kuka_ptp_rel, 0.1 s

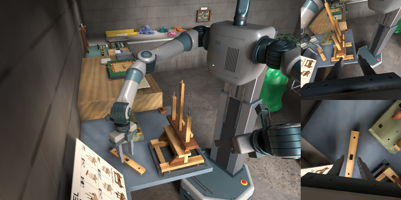R joints 83 1 -110 43 -80 71 -62, 761 -25 42, 0 0 -100, -97 -24 0, 54. L joints 71 65 -68 90 -49 92 -84, 532 334 267, -27 -70 -66, -94 35 0, 60. Torso joints 794. Base. Camera 1054 623 759, -49 -71 -50, -81 58 -3

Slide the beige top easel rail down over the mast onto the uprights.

R: PTP_REL {A1 -0.56, A2 -0.30, A3 -0.04, A4 -0.80, A5 -0.11, A6 -0.28, A7 -0.39}
